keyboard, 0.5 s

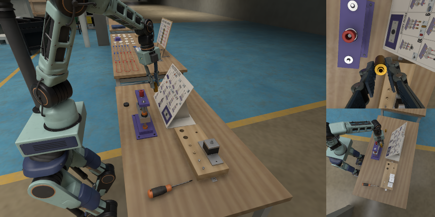R -43 402 895, 15 99 4, 76 -14 63, 22. Base. Camera 699, 0 53 85, 100 0 0

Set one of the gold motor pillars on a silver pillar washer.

> a40 r31 w31 k6 q47 j2 x11
